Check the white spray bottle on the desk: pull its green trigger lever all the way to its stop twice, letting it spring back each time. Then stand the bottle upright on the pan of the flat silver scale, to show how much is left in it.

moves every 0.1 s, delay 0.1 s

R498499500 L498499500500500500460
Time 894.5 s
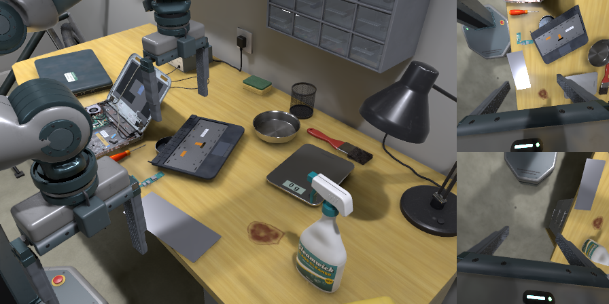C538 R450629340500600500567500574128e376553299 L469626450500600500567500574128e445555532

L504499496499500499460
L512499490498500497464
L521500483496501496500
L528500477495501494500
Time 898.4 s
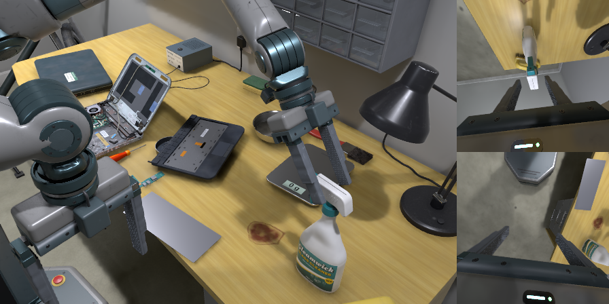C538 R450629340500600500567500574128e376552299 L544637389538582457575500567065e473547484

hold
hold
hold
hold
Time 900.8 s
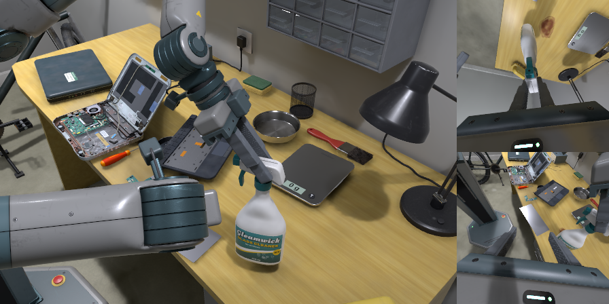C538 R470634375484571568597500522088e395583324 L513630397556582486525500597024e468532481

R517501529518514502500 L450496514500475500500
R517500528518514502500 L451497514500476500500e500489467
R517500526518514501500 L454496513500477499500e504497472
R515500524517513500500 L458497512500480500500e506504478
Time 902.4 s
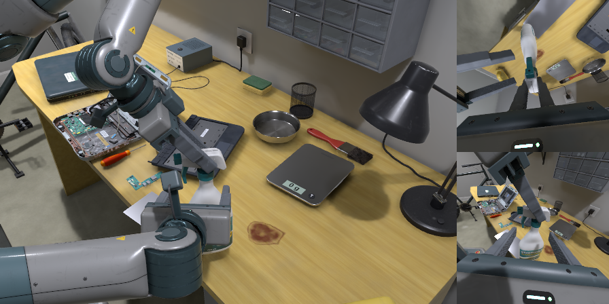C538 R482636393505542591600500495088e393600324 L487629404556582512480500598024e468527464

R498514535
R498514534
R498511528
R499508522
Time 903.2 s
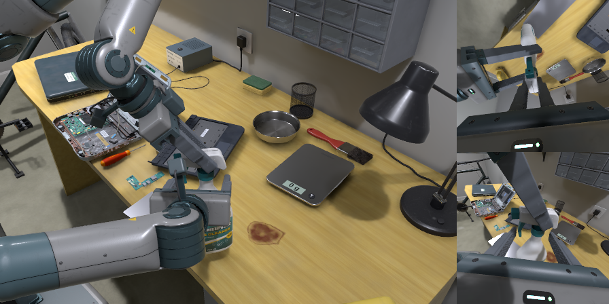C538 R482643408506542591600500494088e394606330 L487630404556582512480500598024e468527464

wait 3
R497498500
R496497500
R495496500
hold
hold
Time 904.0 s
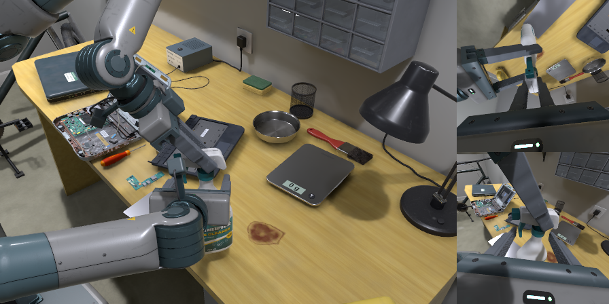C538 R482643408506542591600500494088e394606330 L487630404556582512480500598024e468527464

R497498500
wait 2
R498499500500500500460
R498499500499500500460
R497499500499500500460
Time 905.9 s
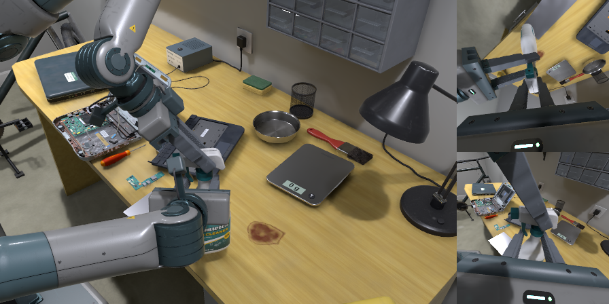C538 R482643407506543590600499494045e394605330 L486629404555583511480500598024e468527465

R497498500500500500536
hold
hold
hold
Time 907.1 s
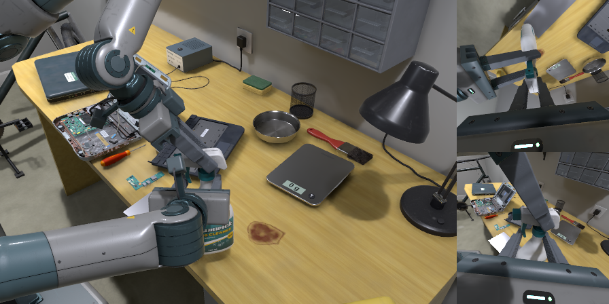C538 R482643407506543590600499494046e394605330 L487630404555582512480500598024e468527464

R497498500500500500490
R497498500500500500490
R497497500500500500490
R497497500500500500490
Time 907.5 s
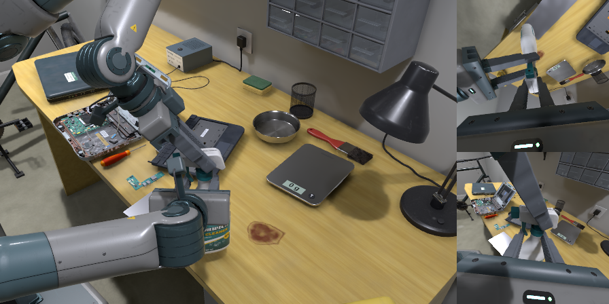C538 R482643407506543590600499494044e394605330 L487629404555583512480500598024e468527465

R497497501500501501490
hold
hold
hold
hold
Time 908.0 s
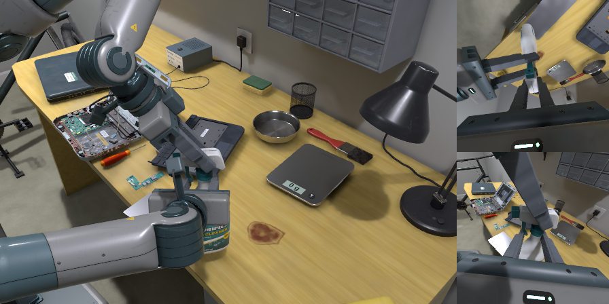C538 R482643407506543590600498494043e394606330 L486629404554583511480500598024e468527465

hold
R497497500500500501540
R497497500500500501540
R498497501500501501526
hold
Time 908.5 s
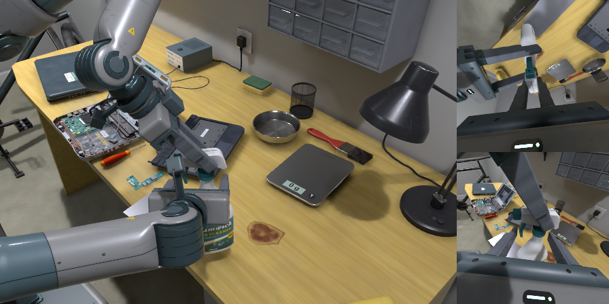C538 R482643407506543590600499494088e394605330 L487630404556582512479500598024e468527464

hold
hold
R498497497 L498496502
R497493488 L499496509
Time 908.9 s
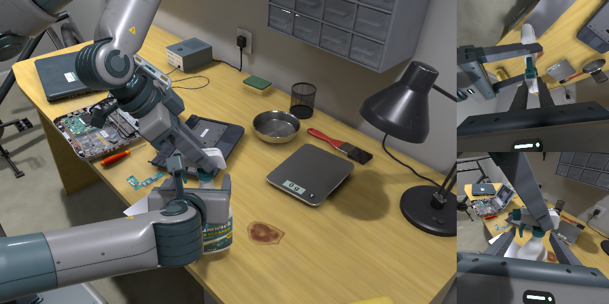C538 R482643408506543590600500494092e394605329 L487630404556582512479500598024e468527464

R496487478 L503496519
R495482466 L509497531
R494480461 L517497541
R495481464 L528496548
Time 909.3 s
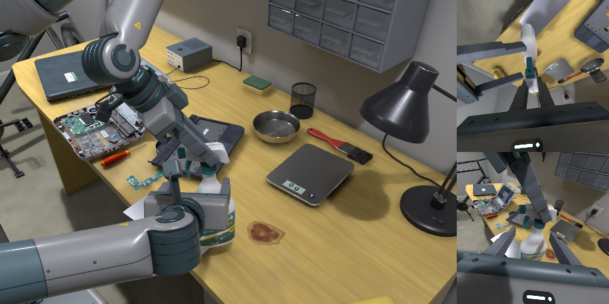C538 R481639401506543590600500493092e393604326 L489629410556582512480500598024e468528470

R496485472 L537496552
R496490483 L544496553
R497494491 L549496552e487541571
L551496551e486545564
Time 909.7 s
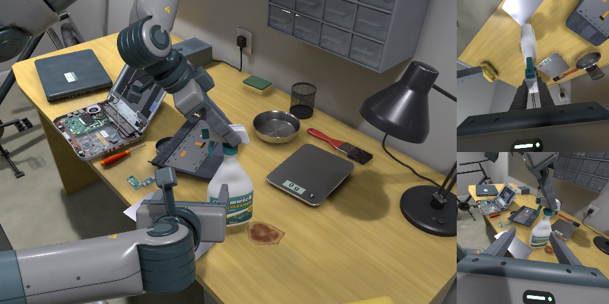C538 R481636393506543590600500493092e392601321 L499629424556582512479500598024e465535491

L552495550e485546558
L553495550e484545551
L553495550
L553495550
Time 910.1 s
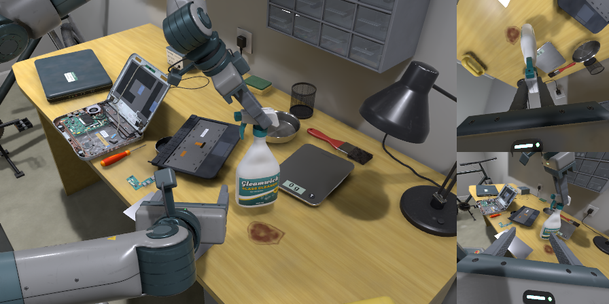C538 R481635392506543590600500494092e391601320 L518629441556582512479499598024e461549511

L553495550
L553495549
L553495549
L553495549
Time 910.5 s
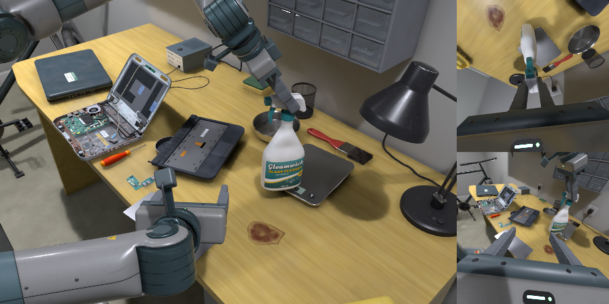C538 R481635392506543590600500494092e391601320 L534629456556582512479500598024e457563522

L550495548
L545497544
L538498538
L529500530
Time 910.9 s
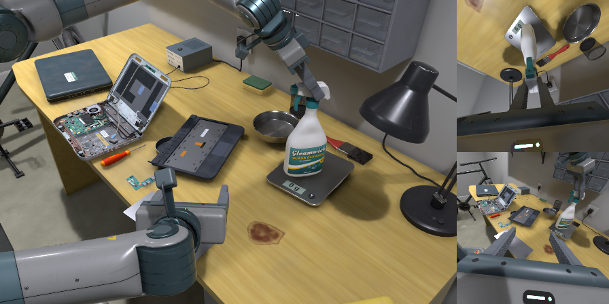C538 R481635392506543590600500494092e391601320 L550630470556582512480500598024e455573525

L520501523
L511499514
L504496508
hold
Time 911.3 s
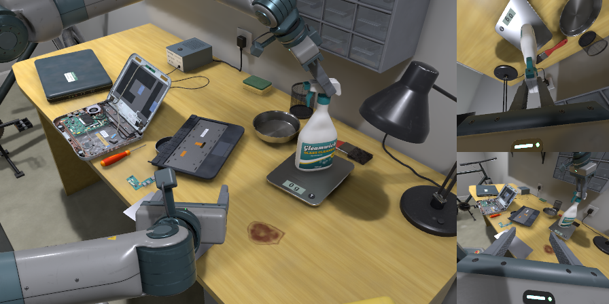C538 R481635392506543590600500494092e391601320 L558632477556582512479500598024e455574525

hold
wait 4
L496495501
L495494501
hold
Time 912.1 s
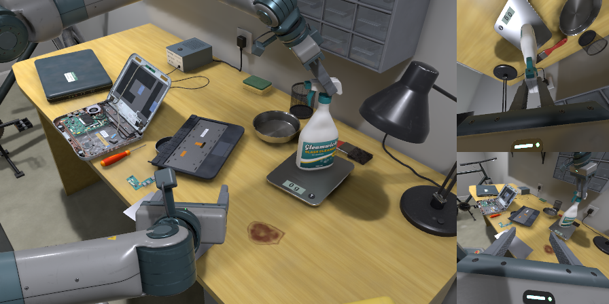C538 R481635392506543590600500494092e391601320 L558632477556582512479500598024e455573525

L496495501
hold
hold
L496500501
L496504501
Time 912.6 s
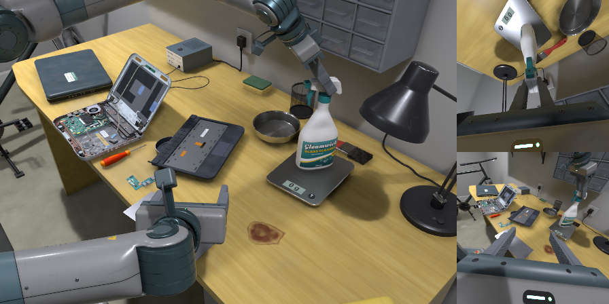C538 R481635392506543590600500494092e391601320 L558631477556582512479500598024e455574526

L496507501
L496507501
L496506501
L496504501
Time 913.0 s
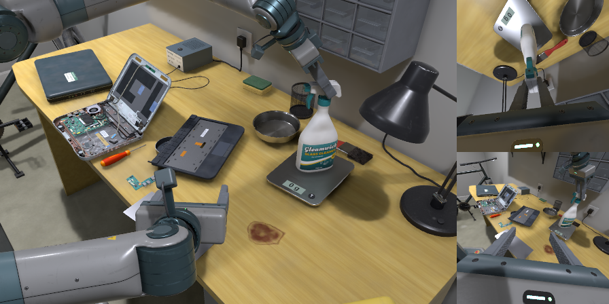C538 R481635392506543590600500494092e391601320 L558634477556582512479500598024e455575526

hold
L496500501
hold
L497500501
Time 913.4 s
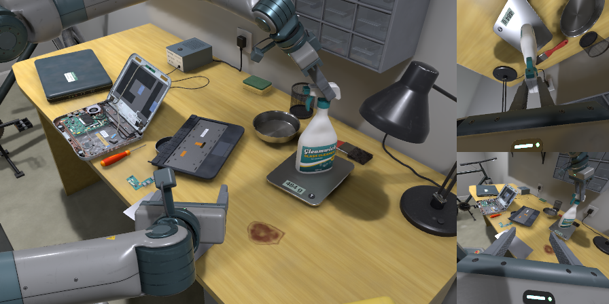C538 R480635392506543590600500494092e391601320 L558635477557582512479500598024e455575526

hold
hold
hold
L497501501500500500537
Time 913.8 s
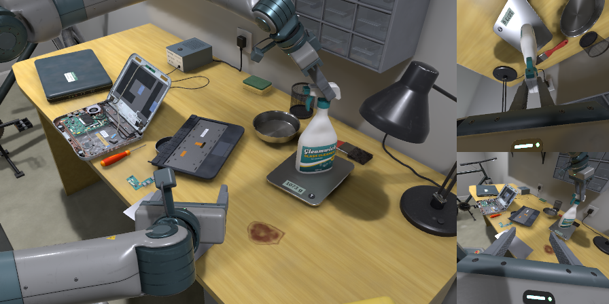C538 R480635392506543590600500494092e391601320 L558635477557582512479500598024e455575525

L497499501
L497498501
L496494501
L492487500
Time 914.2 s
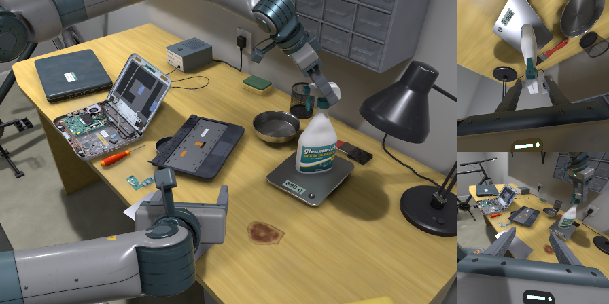C538 R481635392506543590600500494092e391601320 L558636477556582512479500598061e455575525

L485480499
L477469496e497544503
L469460495e497544502
L465456495e498529500
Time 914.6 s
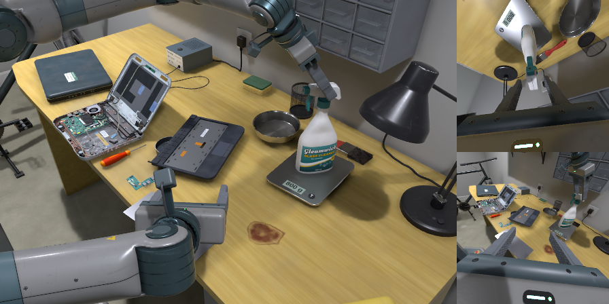C538 R481635392506543590600500494092e391601320 L555631476556582512479500598061e454583527

L465456495
L470462496
L476469497
L484481498
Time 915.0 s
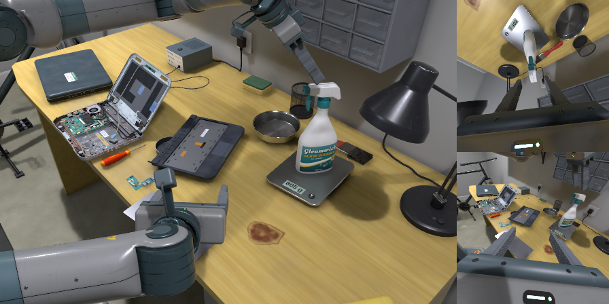C538 R480635392506543590600500494092e391601320 L546618475557582512480500598061e454592527

L491489499
hold
hold
hold
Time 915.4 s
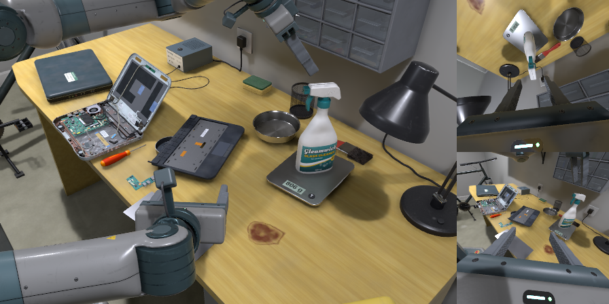C538 R481635392506543590600500494092e391601321 L542614474557582512479500598061e454591527

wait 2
L498499500
L499499500
hold
L499499500
hold
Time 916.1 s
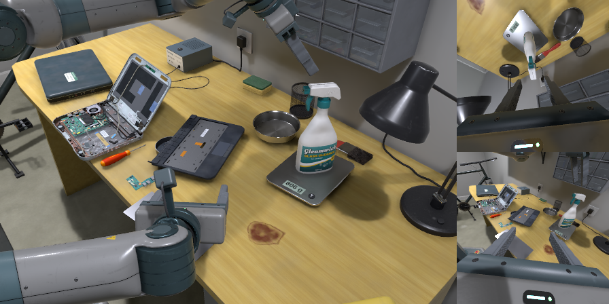C538 R481635392506543590600500494092e391601320 L542614474556582512479500598061e454591527

hold
hold
hold
hold
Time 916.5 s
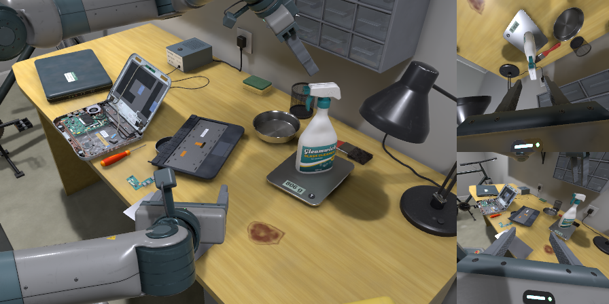C538 R481635392506543590600500494092e391601320 L542614474556582512479500598061e454590527

hold
hold
hold
hold
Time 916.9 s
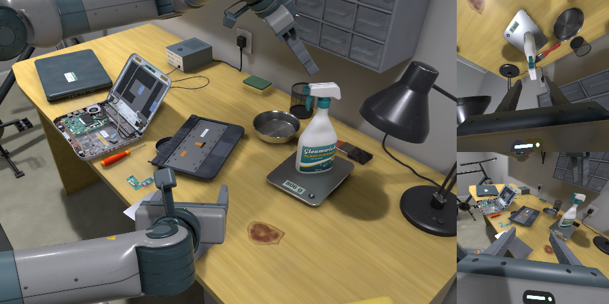C538 R481635392506543590600500494092e391601320 L542614474556582512479500598061e454590527

done
